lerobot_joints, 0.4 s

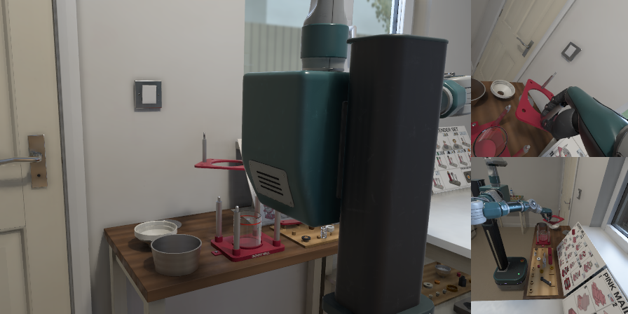R joints 121 78 -124 132 63 -28 34, 482 -151 248, 30 22 -93, 75 55 37, 2, tips 15 38 124, 24 55 125, 6 54 125, -10 43 56, -22 41 51. Torso joints 676. Base. Camera -461 449 445, 86 -49 -18, -49 -87 2
{"j1.pos": 120.9, "j2.pos": 78.4, "j3.pos": -124.4, "j4.pos": 131.7, "j5.pos": 63.0, "j6.pos": -28.2, "j7.pos": 33.8, "grip.pos": 2, "thumb_x.pos": 15.2, "thumb_y.pos": 37.7, "thumb_z.pos": 124.2, "index_x.pos": 24.1, "index_y.pos": 55.2, "index_z.pos": 125.3, "middle_x.pos": 5.7, "middle_y.pos": 53.7, "middle_z.pos": 125.1, "ring_x.pos": -9.8, "ring_y.pos": 42.9, "ring_z.pos": 55.6, "little_x.pos": -21.6, "little_y.pos": 41.3, "little_z.pos": 50.9, "t1.pos": 675.8, "forward.pos": 0.0, "left.pos": 0.0, "turn_left.pos": 0.0}

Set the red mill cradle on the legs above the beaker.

{"j1.pos": 118.0, "j2.pos": 82.3, "j3.pos": -121.0, "j4.pos": 124.4, "j5.pos": 112.9, "j6.pos": -28.4, "j7.pos": -25.6, "grip.pos": 0, "thumb_x.pos": 17.1, "thumb_y.pos": 50.8, "thumb_z.pos": 119.9, "index_x.pos": 21.7, "index_y.pos": 46.0, "index_z.pos": 121.6, "middle_x.pos": 5.5, "middle_y.pos": 47.1, "middle_z.pos": 121.6, "ring_x.pos": -9.9, "ring_y.pos": 43.2, "ring_z.pos": 55.2, "little_x.pos": -21.2, "little_y.pos": 41.3, "little_z.pos": 50.9, "t1.pos": 677.8, "forward.pos": 0.1, "left.pos": -0.1, "turn_left.pos": 0.0}
